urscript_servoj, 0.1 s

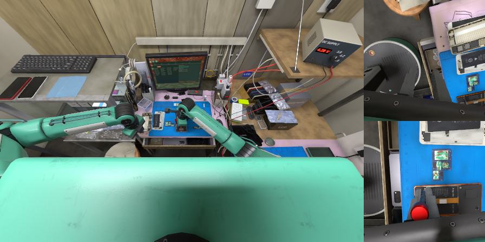R joints 27 10 -51 93 -143 90 134, 492 32 62, -1 27 -96, 99 15 3, 6. L joints 51 57 -82 126 58 -83 -44, 395 237 136, 0 1 -100, 91 -42 0, 27. Torso joints 742. Base. Head 0 60. Camera 120 2 766, 50 0 -87, 0 -100 0
servoj([0.4644, 0.1806, -0.8821, 1.6293, -2.4950, 1.5726, 2.3348]) # right
rq_move(241) # right
servoj([0.8855, 0.9890, -1.4358, 2.2073, 1.0055, -1.4465, -0.7700]) # left
rq_move(193) # left
set_torso([0.742])
set_base([0.000, 0.000, 0.0000])
set_head([-0.0010, 1.0491])

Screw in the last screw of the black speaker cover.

servoj([0.4658, 0.1772, -0.8821, 1.6262, -2.4966, 1.5847, 2.3458]) # right
rq_move(255) # right
set_base([0.000, 0.000, -0.0003])
